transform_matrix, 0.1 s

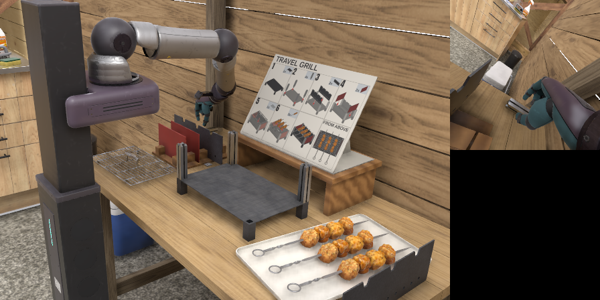R 595 369 77, 2 21 -98, 5 98 21, 19, tips 15 23 125, 15 71 126, 6 43 74, -10 40 66, -22 39 60. Base. Camera -470 -1164 686, 57 73 -37, 79 -61 2
matrix: -0.998 0.054 0.020 0.595 0.057 0.977 0.206 0.369 -0.009 0.207 -0.978 0.077; gripper: 0.019; thumb: 0.015 0.023 0.125; index: 0.015 0.071 0.126; middle: 0.006 0.043 0.074; ring: -0.010 0.040 0.066; little: -0.022 0.039 0.060
base: 0.000 0.000 0.000

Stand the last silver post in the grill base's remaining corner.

matrix: -0.998 0.056 0.012 0.594 0.057 0.976 0.210 0.376 0.000 0.210 -0.978 0.065; thumb: 0.015 0.024 0.124; middle: 0.006 0.044 0.074; ring: -0.010 0.041 0.066; little: -0.021 0.039 0.059
